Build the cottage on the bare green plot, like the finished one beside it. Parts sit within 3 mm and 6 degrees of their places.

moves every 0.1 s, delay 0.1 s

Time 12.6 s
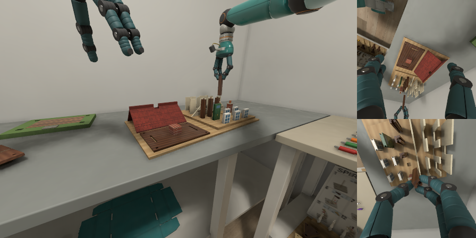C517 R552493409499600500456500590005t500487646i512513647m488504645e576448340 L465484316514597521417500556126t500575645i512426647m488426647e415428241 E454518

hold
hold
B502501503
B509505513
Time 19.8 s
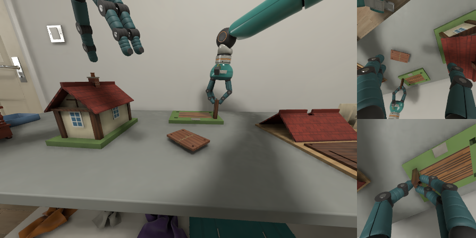C517 R541520382495600500412496547008t500485645i512515647m488505645e590440328 L465484316514597521417500556126t500575645i512426647m488426647e415428241 E454518

Rt500494500i500506500m500511501
Rt500496500i500503500m500511501
Rt500498500m500509502
Rm500505501
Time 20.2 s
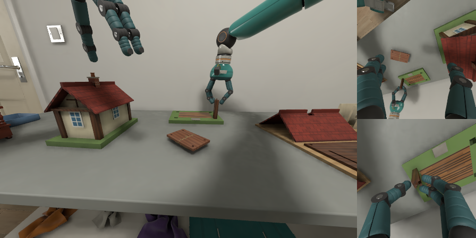C517 R541520382495600500412496547020t500480645i512519647m488516646e590440328 L465484316514597521417500556126t500575645i512426647m488426647e415428241 E454518

Rm500503501
hold
hold
R500490500
R501479501500501500500
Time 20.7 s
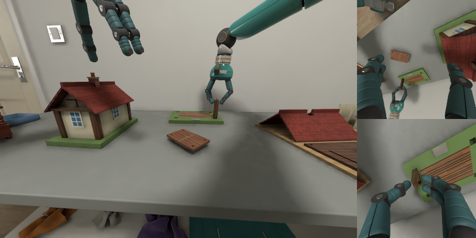C517 R541518382495600499412496547022t500480645i512519647m488518647e591439327 L465484316514597521417500556126t500575645i512426647m488426647e415428241 E454518

R504473504500507500500
R508475507500513499500
R510484510500517499500
R511493512500518499500
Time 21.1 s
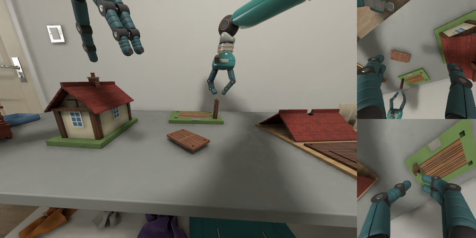C517 R544508385496600500421496561022t500480645i512519647m488518647e591438326 L465484316514597521417500556126t500575645i512426647m488426647e415428241 E454518

R511498512500519499500
R511500511500519499500
R511501511500519499500
R511501511500518499500
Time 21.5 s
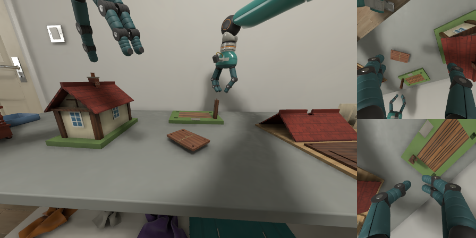C517 R549508390497600501442498581022t500480645i512519647m488518647e590439328 L465484316514597521417500556126t500575645i512426647m488426647e415428241 E454518

R509501508500513499500
R506500505500509500500
R503500503500505500500
hold
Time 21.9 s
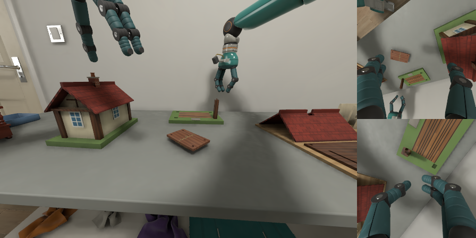C517 R552508393498600501455498589022t500480645i512519647m488518647e590440328 L465484316514597521417500556126t500575645i512426647m488426647e415428241 E454518

hold
hold
B498499497
B492496486
B484492472
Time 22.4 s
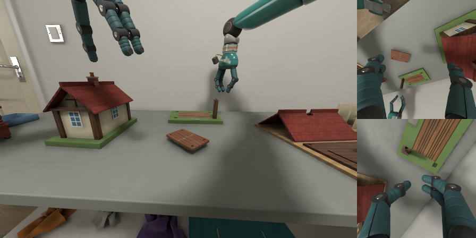C518 R552508393499600501455499589022t500480645i512519647m488518647e590440328 L465484316515597521417501556126t500575645i512426647m488426647e416428241 E454518

B476488458
B469485447
B464483438
B460482432
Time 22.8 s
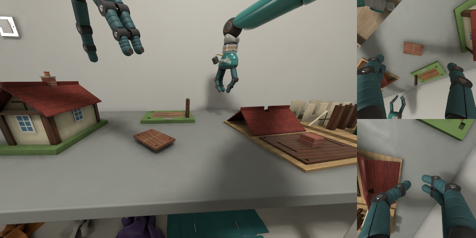C518 R552508393498600501455498589022t500480645i512519647m488518647e590440328 L465484316515597521417500556126t500575645i512426647m488426647e415428241 E454518

B458482429
B459482429
B462483433
B466485440
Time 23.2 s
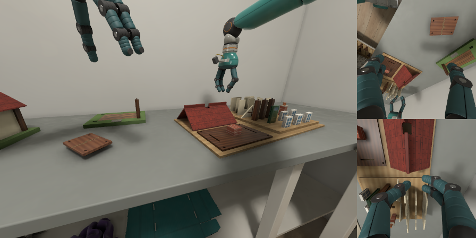C517 R552508393498600501455498589022t500480645i512519647m488518647e589440328 L465484316514597521417500556126t500575645i512426647m488426647e415428241 E454518

B471487449
B478489461
B486493475
B494497489
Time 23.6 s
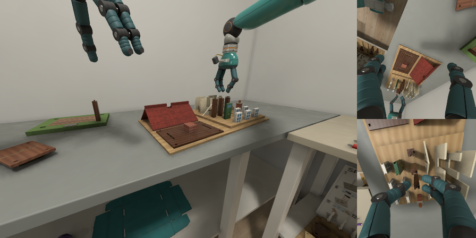C517 R551508393498600501455498589022t500480645i512519647m488518647e589440328 L465484316514597521417500556126t500575645i512426647m488426647e415428241 E454518

hold
hold
hold
hold
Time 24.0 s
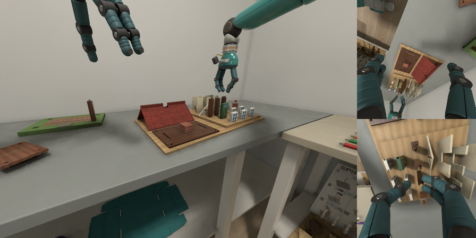C517 R551508393498600501455498589022t500480645i512519647m488518647e590440328 L465484316514597521417500556126t500575645i512426647m488426647e415428241 E454518

hold
hold
hold
R501500501500503500500
R503500503500506500500
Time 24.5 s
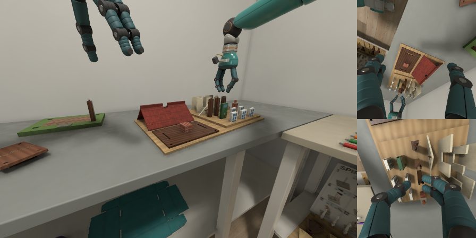C517 R552508393498600501455498589022t500480645i512519647m488518647e590440328 L465484316514597521417500556126t500575645i512426647m488426647e415428241 E454518

R504500506499510500500
R505501508499513500500
R506503508499515499500
R506506507499514499500
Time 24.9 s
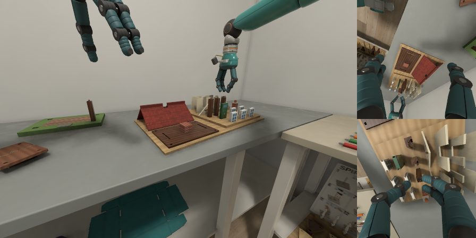C517 R554508396499600500471500596022t500480645i512519647m488518647e588441330 L465484316514597521417500556126t500575645i512426647m488426647e415428241 E454518

R504510506500510500500
R503512504500506500500
R502508501500503500500
hold
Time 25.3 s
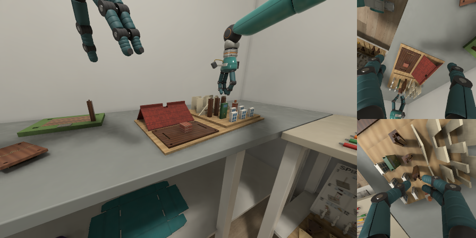C517 R555512398499600499484501599022t500480645i512519647m488518647e587443332 L465484316514597521417500556126t500575645i512426647m488426647e415428241 E454518

hold
R499500500
hold
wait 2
R499506500
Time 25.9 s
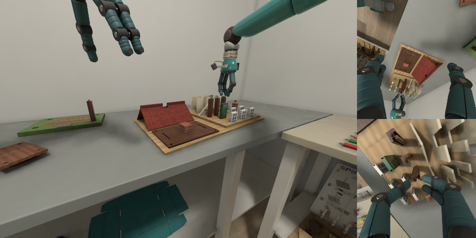C517 R555513398499600499484500599022t500480645i512519647m488518647e587443332 L465484316514597521417500556126t500575645i512426647m488426647e415428241 E454518

R498512500500499500500
R498515500
R499514500
R500508500
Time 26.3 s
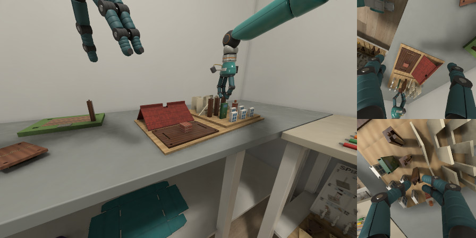C517 R554518398499600499484500599022t500480645i512519647m488518647e587444332 L465484316514597521417500556126t500575645i512426647m488426647e415428241 E454518

hold
R500500500
Rt500504500i500495500m500496500
Rt500505500m500495500
Rt500505500i500494500m500495500
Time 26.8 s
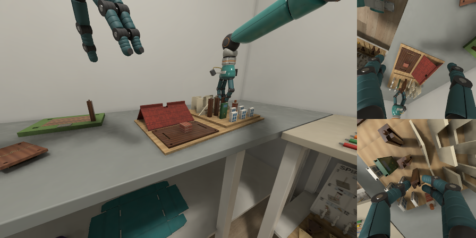C517 R554519398499600499484500599018t500482645i512517647m488517647e587444333 L465484316514597521417500556126t500575645i512426647m488426647e415428241 E454518

Rt500505500i500494500m500495500
Rt500505500i500494500m500495500
Rt500500499i500499500m500495500
Rt500499500i500500499m500494500
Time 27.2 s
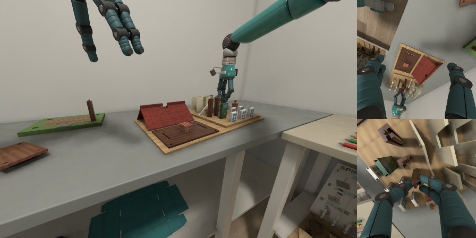C517 R554519398499600499484500599009t500486646i512513648m488511647e587444333 L465484316514597521417500556126t500575645i512426647m488426647e415428241 E454518

Rm500494500
Rt500502500i500496499m500499500
Rt500506498i500494498m500498498
Rt500507497i500493498
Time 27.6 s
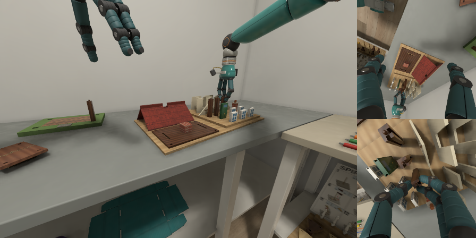C517 R554519398499600499484500599008t500485646i512513647m488506647e587444332 L465484316514597521417500556126t500575645i512426647m488426647e415428241 E454518

Ri500493498m500498499
hold
Ri500492498m500499500
Rt500505499
